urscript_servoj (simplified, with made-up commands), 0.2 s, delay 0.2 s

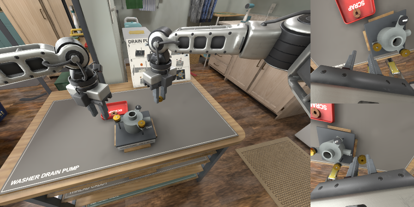R joints 103 26 -102 88 -78 85 -148, 480 -97 163, -1 0 -100, 46 -89 0, 23. L joints 95 36 -92 101 -86 90 -142, 441 125 155, 0 0 -100, -46 -89 0, 36. Torso joints 364. Base. Camera 122 -15 464, 73 -13 -67, -18 -98 0
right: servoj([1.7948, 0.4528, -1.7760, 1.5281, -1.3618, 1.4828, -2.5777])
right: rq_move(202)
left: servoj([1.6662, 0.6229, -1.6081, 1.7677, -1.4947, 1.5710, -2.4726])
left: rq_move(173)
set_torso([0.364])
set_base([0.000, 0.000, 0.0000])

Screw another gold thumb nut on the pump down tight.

right: servoj([1.7418, 0.1887, -1.7357, 1.2747, -1.3689, 1.4999, -2.7873])
right: rq_move(255)
left: servoj([1.6485, 0.9182, -1.6126, 1.8502, -1.5183, 1.5776, -2.3263])
left: rq_move(94)
